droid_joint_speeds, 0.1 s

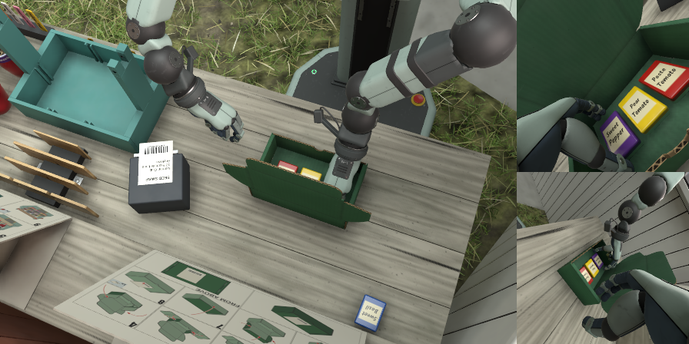R joints 135 9 -14 99 -48 -26 -80, 502 -180 148, 15 -1 -99, 5 100 0, 35, tips 13 15 104, 20 63 105, 5 62 105, -8 34 55. L joints 113 6 42 107 43 27 4, 509 61 35, 0 -1 -100, -100 2 0, 74, tips 13 4 105, 20 -82 106, 6 -82 105, -8 -34 55. Torso joints 675. Base. Camera 880 149 1111, -30 -22 -93, -36 93 -10

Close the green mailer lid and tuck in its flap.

[0.00, 0.00, 0.00, 0.00, 0.00, 0.00, 0.00, 0.57, 0.000, 0.000, 0.000, 0.000, 0.000, 0.000, 0.000, 0.000, 0.000, 0.000, 0.000, 0.000, 0.23, 0.13, 0.04, 0.18, -0.07, -0.11, -0.19, 0.08, 0.000, 0.000, 0.000, 0.000, 0.000, 0.000, 0.000, 0.000, 0.000, 0.000, 0.000, 0.000, 0.000, 0.000, 0.000, 0.00]
